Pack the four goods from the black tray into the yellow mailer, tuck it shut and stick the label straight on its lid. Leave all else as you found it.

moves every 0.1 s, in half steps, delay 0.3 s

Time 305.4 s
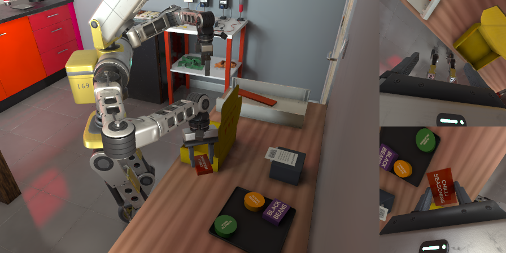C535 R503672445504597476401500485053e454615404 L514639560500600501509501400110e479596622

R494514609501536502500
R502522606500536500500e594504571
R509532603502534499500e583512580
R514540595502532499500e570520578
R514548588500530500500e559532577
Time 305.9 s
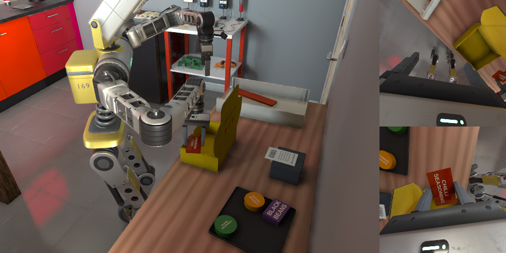C535 R500674473495597476402500518053e479615419 L514639560500600501509501400110e479596622

R514558570500524500500e541534562
R509566550502518499500
R504574523
R501574506
R500570500500500500500
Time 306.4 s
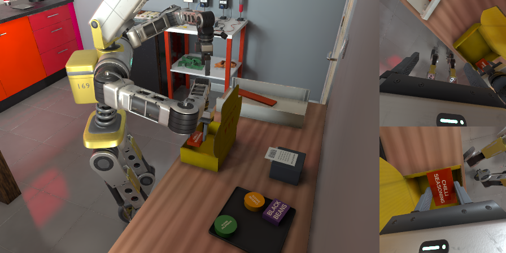C535 R503688494490597478409500542053e493623437 L514639560500600501509500400110e479596622

R499562498
R499546498
R499532498502500499500
R500520500
R500510500
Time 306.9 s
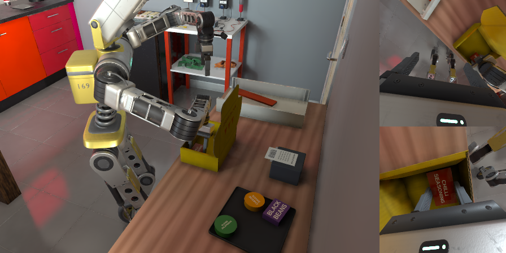C535 R503705495489597478410500543053e492632440 L514639560500600500509500400110e479596622

hold
R500500500500500500509
hold
hold
hold
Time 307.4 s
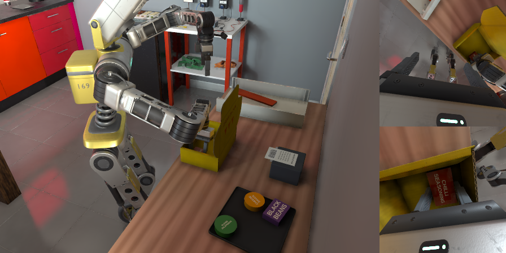C535 R503708495490597478410500543055e492633440 L514639560500600500509500400110e479596622

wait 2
R500492500
R500480500
R500460500
R500442500
R500422496500498500500
R497412486500496500500
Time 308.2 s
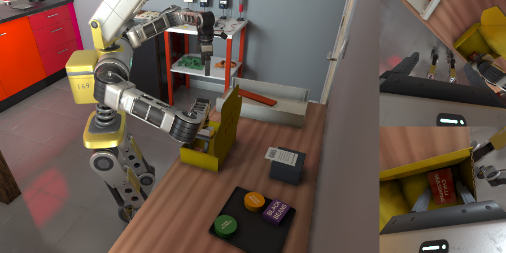C535 R503705495490597478410500543062e492631439 L514639560500600500509500400110e479596622

R492414468500490500500
R486424450498486501500
R482438430498480501500
R482448414501474502504e441464425
R484458404501472502500e426468420
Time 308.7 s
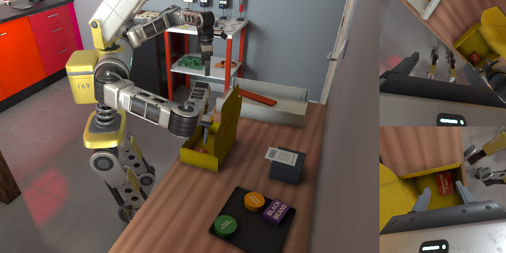C535 R502684490491597478407500538062e489621431 L514639560500600500509500400110e479596622

R487466402500474500505
R497474399498474501500
R508482398498472501505
R524490398500472500500
R538496404500472500504
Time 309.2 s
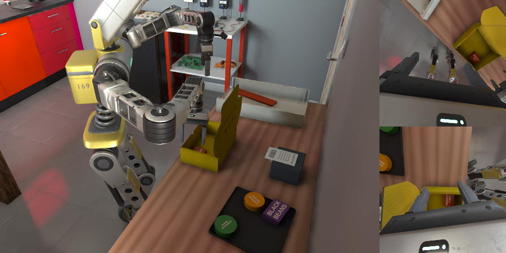C535 R498672466497597477401500515071e469614411 L514639560500600500509500400110e479596622

R555502413498472501500
R569508423497472499505
R583514439499472498500
R592520452500472500504
R597528465500470500500
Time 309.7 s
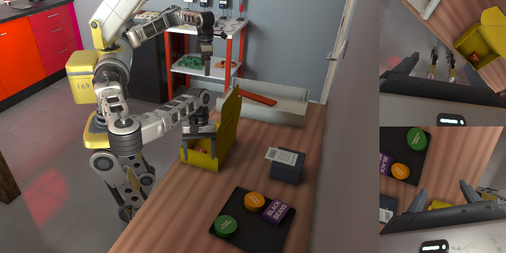C535 R507670441502597476401500490085e454615404 L514638560500600500509500400110e479596622

R600536474499470498500e557500525
R597544485499470498500
R593550494499470498500
R582558500499472498500
R570556503499474498503
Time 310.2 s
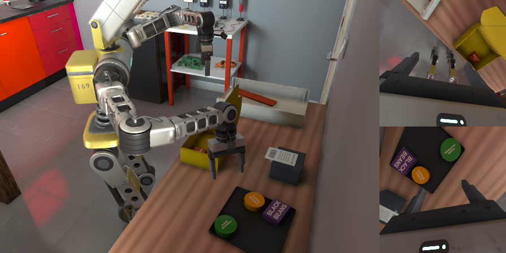C535 R532677429508597478407500464089e466616409 L514638560500600501509500400110e479596622

R549544505500480500500
R529530507500488500500
R515514506501494497500
hold
hold
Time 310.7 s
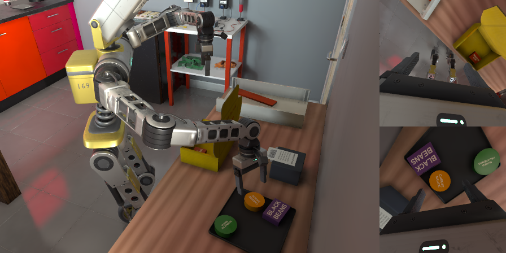C535 R550690428513597480417499445092e477620417 L514639560500600501509500400110e479596622

hold
hold
R500502500
hold
hold
hold
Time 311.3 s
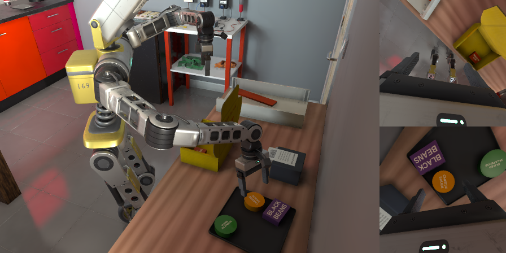C535 R551691429514597480418501443092e477621417 L514639560500600500509500400110e479596622

R500506500
R501516497
R502530495
R502538495500500500497
R502542495500500500496
R503542494
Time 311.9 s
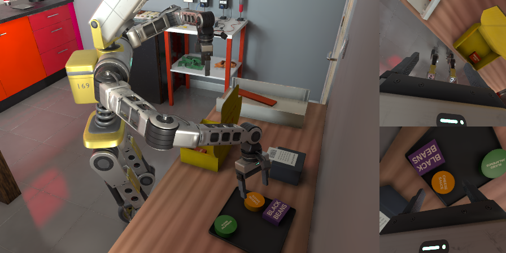C535 R551695428514597480417501444092e477622418 L514639560500600500509500400110e479596622

R503536496500500500497
R502528499
R502520499
R501514497
hold
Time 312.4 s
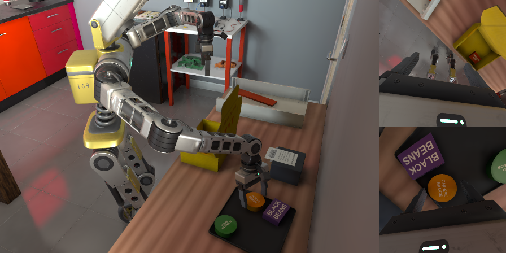C535 R552705427514597480417500444085e479626420 L514639560500600500509500400110e479596622

hold
R501500502500500500497
hold
R500500500500500500497
hold
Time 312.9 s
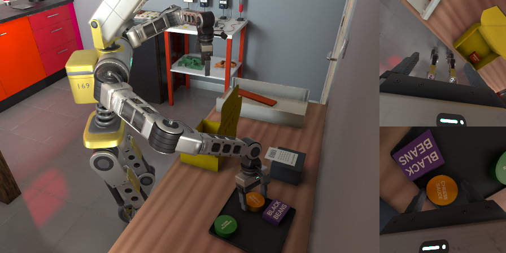C535 R552707427514597480417500444082e479627421 L514639560500600500509500400110e479596622

R500500500500500500497
hold
R500500500500500500497
hold
R500500500500500500497
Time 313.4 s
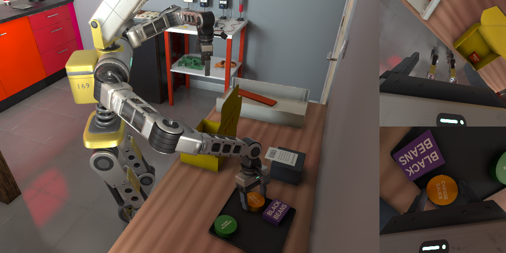C535 R552707427514597480417500444076e479627421 L514639560500600500509500400110e479596622

hold
R500500500500500500497
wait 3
R500492500
R498480501
R496456505
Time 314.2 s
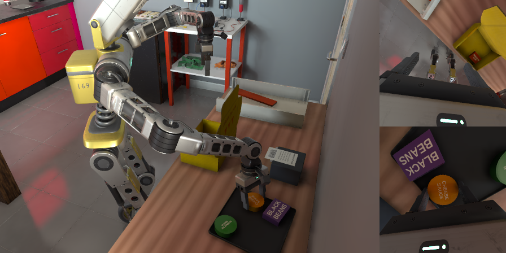C535 R552707427514597480417500444069e479627421 L514639560500600500509500400110e479596622

R490436508
R481416511
R470406512
R459402516
R448404522
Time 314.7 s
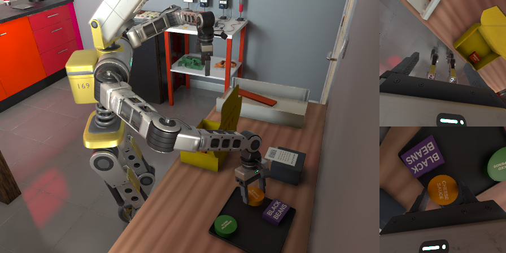C535 R550696428514597480418500443069e476622417 L514639560500600500509500400110e479596622

R440410524
R433414528
R430420534499500503500e464476481
R427426542e472476486
R427434549
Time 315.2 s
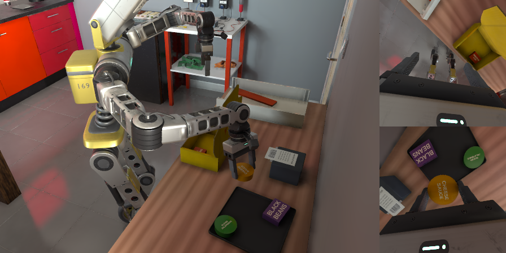C535 R537671433515597480418501443069e465614409 L514639560500600500509500400110e479596622

R427442558501500502500
R431454570
R437468580
R450490592501498502500
R464512595
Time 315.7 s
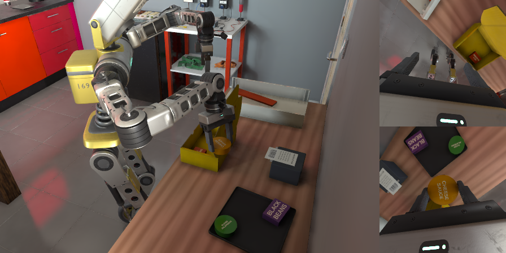C535 R518653446514597480418500443069e461609407 L514639560500600501509500400110e479596622

R481536595e565492544
R497556591
R512570580
R522582570
R530588559
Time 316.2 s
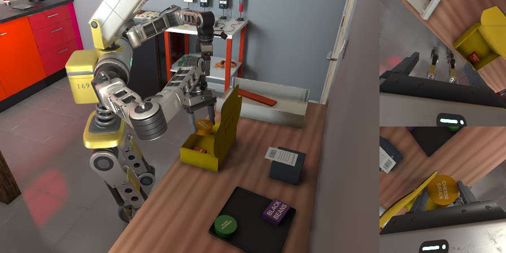C535 R508655470514597480418500443069e475608416 L514639560500600501509501400110e479596622

R534590550
R532590537
R529590523
R520588507
R512584498499502498500
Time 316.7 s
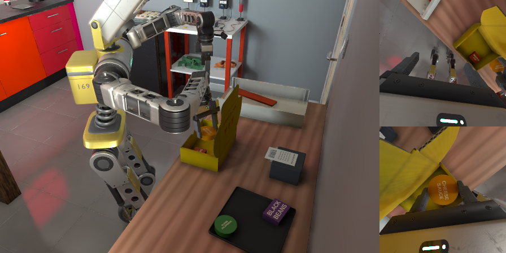C535 R515678487513597480418499443069e489617430 L514638560500600501509500400110e479596622

R506574494
R504564495
R503550496
R501536497
R500520500
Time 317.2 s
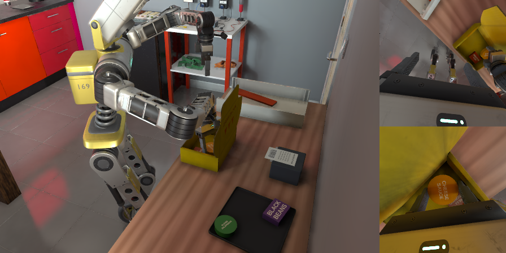C535 R519700488513597479417499444069e490627434 L514639560500600500509500400110e479596622

R500510500
hold
R500500500502498499509
Re500494500
R500500500500500500500
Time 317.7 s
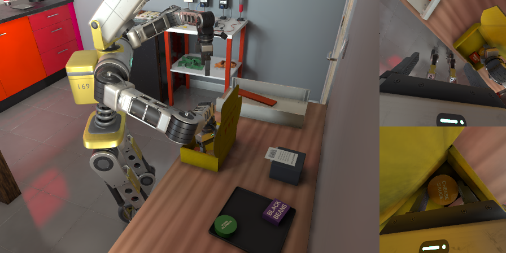C535 R519707488514597479417500444069e490630435 L514639560500600500509500400110e479596622

hold
hold
hold
R500490500
R500478500
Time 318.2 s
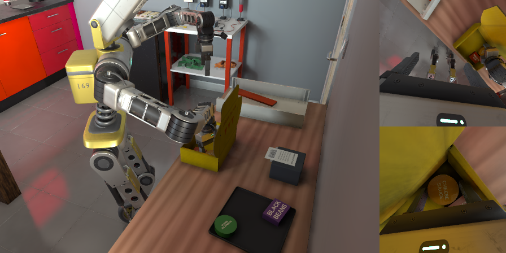C535 R519707488514597480418500443078e490629435 L514639560500600500509500400110e479596622

R498456501
R494436501
R488414500
R482404492
R473404476497498499500
